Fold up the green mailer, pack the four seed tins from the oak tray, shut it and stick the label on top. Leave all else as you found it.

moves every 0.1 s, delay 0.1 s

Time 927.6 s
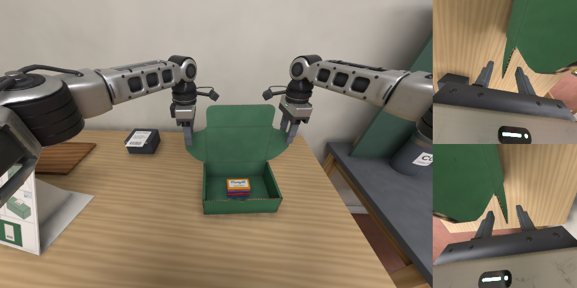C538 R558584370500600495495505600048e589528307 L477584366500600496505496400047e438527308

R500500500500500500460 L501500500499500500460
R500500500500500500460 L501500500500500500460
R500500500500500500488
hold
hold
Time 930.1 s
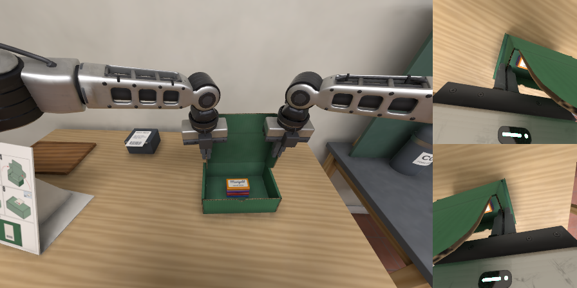C538 R545588349499597526600501497002e606524296 L493588346499597526599498513002e429518305

R501521481525501501500 L500520482525499502500
R501523482526500501500 L500522483526499501500
R501524485526500501500 L500524486526500501500
R501524488524500501500 L500523489525499501500e522518508
R500524491523500501500 L500522492524499501500e526522508
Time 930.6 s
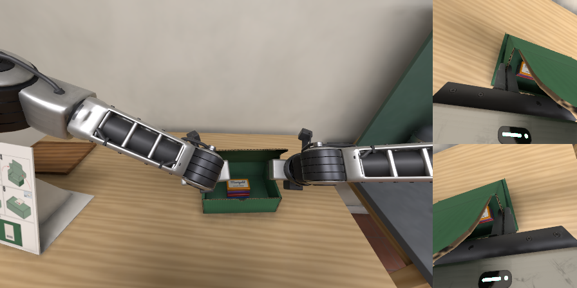C538 R546598341497576565600505498002e613533289 L493599338497577564599495511002e431519306

R501522493520500501500 L501520494521499501500e524531506
L501511497512500501500e508526503
R501501500499499499500 L500499500500501501500e492507500
R501490504487499498500 L498487505488501501500
R501482507479499497500 L498480507480501501500
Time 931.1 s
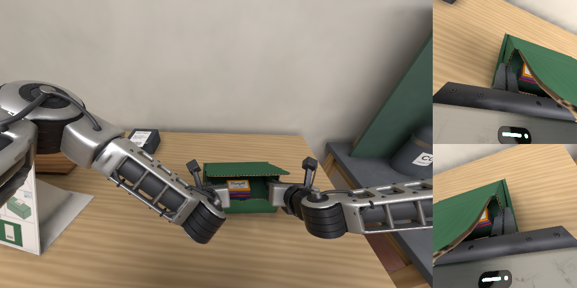C538 R546603339497565576600505500002e614541287 L493603336497566575600495509002e435528308

R501479509477498497500 L498477510478501501500
R501481510479498498520e495470506 L499479510480501501520e489487495
R501487507486499499500 L500486507487500500500e492486496
R500493504495500500500 L500495502
L500499500
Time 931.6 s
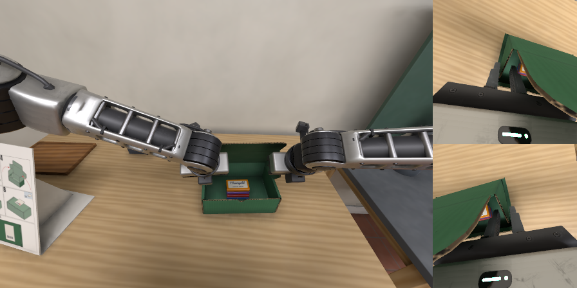C538 R546595342498585553600502502022e613529289 L492595340497585553600498508022e428520305

L500500499500500500500
hold
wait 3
L500501500
hold
hold
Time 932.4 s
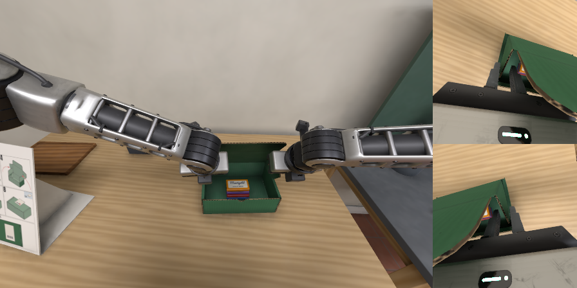C538 R546595343498585553600502502022e613529289 L492595340497585553600498508022e428519305

hold
R500485491499500500500 L497486492499500500500
R501469482499498499540 L494472485497500498528
R502462478501490492540 L493473486492498490500
R502463478502482485538 L493484490486495480500
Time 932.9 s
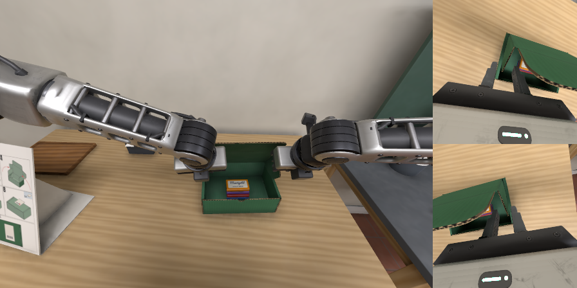C538 R546584336498585553600497508058e615525286 L490586335502588548599492509050e421515303

R498465480503477481500 L492491493483494475500
R494468482504475480500e496478498 L492492493483494474500e454515479
R485473486505474480500e486476508 L491491494483494474500
R475478492504474480500e477475518 L490491495482494474500
R466482497504474479500e467474526 L490491497482494473500
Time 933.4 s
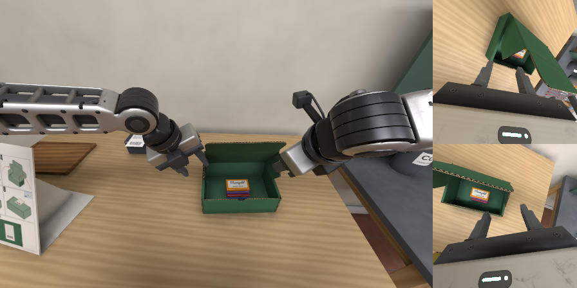C538 R540568328502580560578462549065e610513287 L486581332542588521583453529050e397524290

R462484500505475480500e460474527 L491491498483494473500
R460485500505475480500e458475524 L493491500483494474500
R459485501504474480500e457477519 L495491501482494474500
R459485501504474480500e458478514 L497490503482494474500
R460485500505475481500e461480510 L499490505482494473500
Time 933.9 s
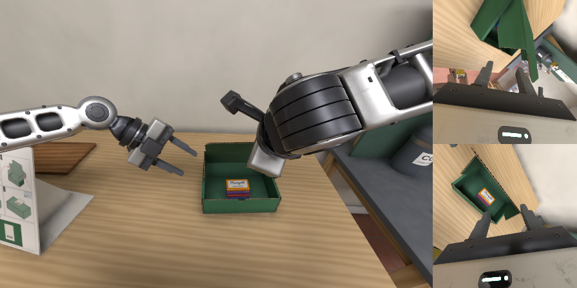C538 R521560328501574567533437570065e592502297 L482576331576565505552434554050e388535281

R466488500504479484500e468485506 L502491507482494473500
R474491500503484488500e476490503 L504491510483494474500e503534495
R485495500502491494500e488494501 L506490512483494474500e508542496
R495498500 L506491513483494474500e513546495
L506494512485495478500e515542495
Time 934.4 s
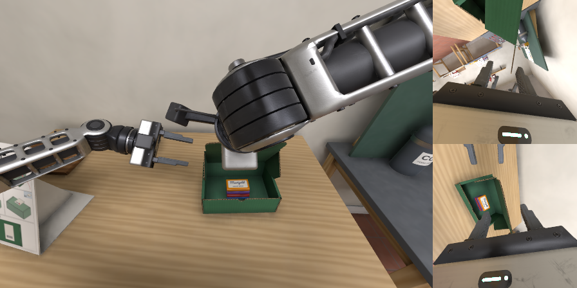C538 R507555327497570571497429570065e577494300 L484571338599516502508442581050e389558277

R501500501500500500500 L506495510489496483500e515534496
L504497506494497490500e509520497
R500500500
hold
hold
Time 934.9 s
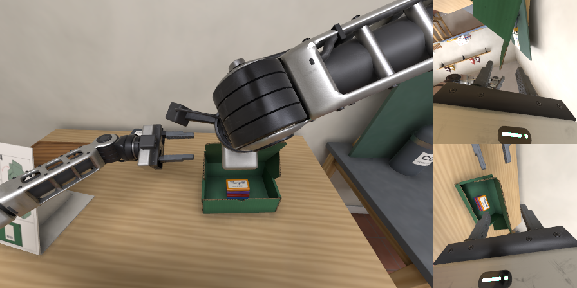C538 R507555327497570571497429570065e577494300 L485569340600500505495450586050e393567276

L517502498502501500500e510510504
L531504497505502500480e520519507
L531504498e521519506
L521501500e515513504
L510500500e508507502
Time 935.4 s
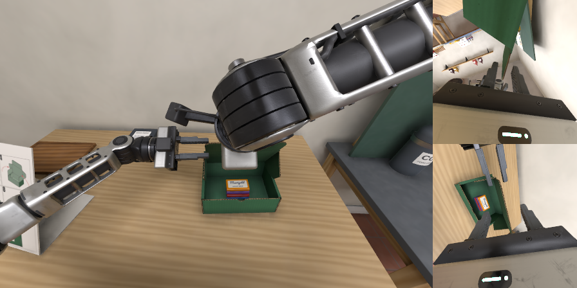C538 R507555327497570571497429570065e577494300 L497570340600500503497446584030e401574278

L503500500
hold
L500500500500500500470
hold
hold
hold
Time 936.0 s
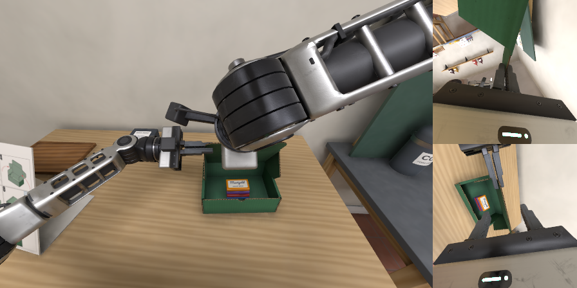C538 R507555327497570571497429570065e577494300 L498570340600500503497446584002e402575279

hold
hold
L500503496514500501500
L500507493528500501500
L500509492532500501500
L500510493533500501500
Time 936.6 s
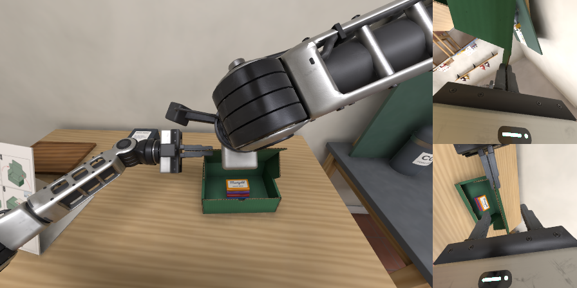C538 R507555327497570571497429570065e577494300 L498573337600500503498422563002e403578276

L500510494533499501500
L500510496534499501500e504510492
L501510497534500501500e505509493
L501511498533500501500e507510494
L500511499533500501500
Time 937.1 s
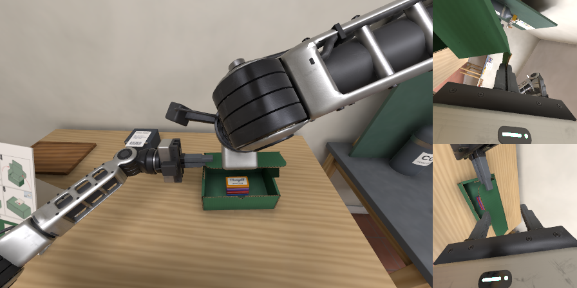C538 R507555327497570571497429570065e577494300 L498578335600500503500401513002e405583272

L500511500534500501500
L500511502534500501500
L500511503533499501500
L500510504533499501500
L500509504531500501500
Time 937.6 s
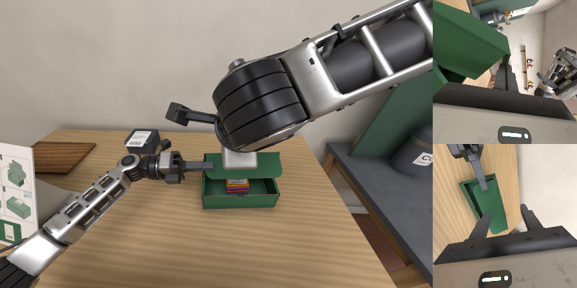C538 R507555327497570571497429570065e577494300 L498584336600500504502412453002e410589269

L500504503516500500500
L500499499498500500500
L500494497481500500500e490493501
L500490495469500499500e487491502
L500489495465500499500e487490502
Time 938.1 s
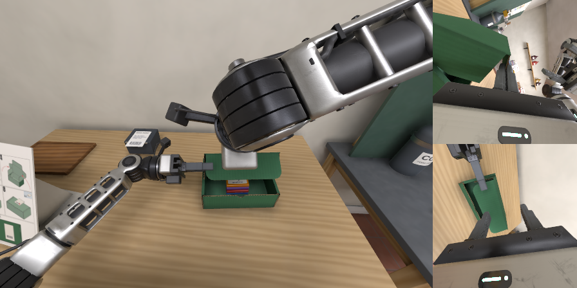C538 R507555327497570571497429570065e577494300 L498583335600500504502409459002e410589269

L500488496465500499514
L498488499466500499500
L495489501470500499500
L486493501481500500500
L476497502491500501500
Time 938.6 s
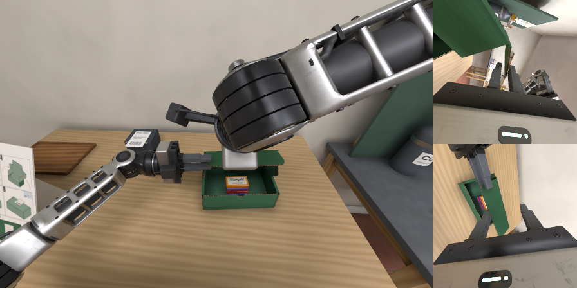C538 R507555327497570571497429570065e577494300 L495578335600500504500401514016e404584270

L466503509498501505500
L463511520502502512484
L475519535505502521500
L491525547506502529500e512467544
L500527552507503534500
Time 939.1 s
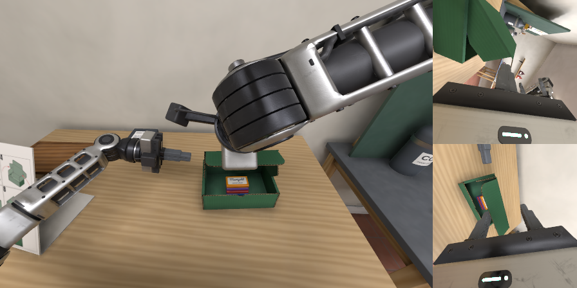C538 R507555327497570571497429570065e577494300 L481585349596529502529405510000e403573281

L502527553506502533500
L513528547505501525500
L525530539503501516500
L534532528502500509500
L538533518
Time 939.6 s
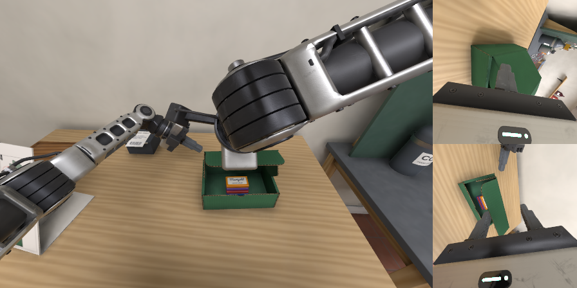C538 R507555327497570571497429570065e577494300 L490601372577564502564423503000e427560301

L535533509
L528533502
L518525499
L508512499
hold
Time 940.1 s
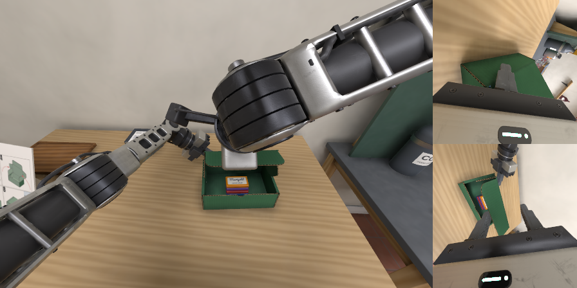C538 R507555327497570571497429570065e577494300 L502614374576564503564424503000e446561304

hold
R500502502
R499510515 L500500499
R498521529 L500500497
R498532530
